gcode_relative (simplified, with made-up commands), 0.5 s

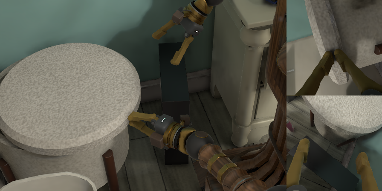R 328 -395 460, 66 8 -75, 30 -94 16, 100. L 460 -200 388, 70 -70 -13, -9 9 -99, 4. Camera 508 585 1281, -7 -70 -71, -98 16 -6

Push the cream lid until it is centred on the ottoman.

T1 G91 G1 X0.1 Y0.0 Z0.0
T2 G91 G1 X13.8 Y-11.5 Z1.0 A0.0 B0.0 C0.0 S6.9
